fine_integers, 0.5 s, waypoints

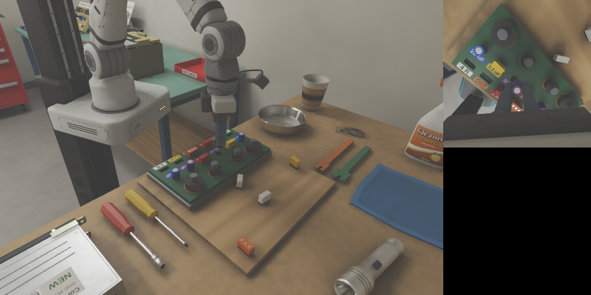R 527 -175 84, 0 -1 -100, 51 -86 1, 16. Camera 743 -713 443, -30 77 -55, 92 38 2
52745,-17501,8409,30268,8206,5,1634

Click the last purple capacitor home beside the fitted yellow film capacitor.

52119,-17143,6931,30224,8474,-60,0
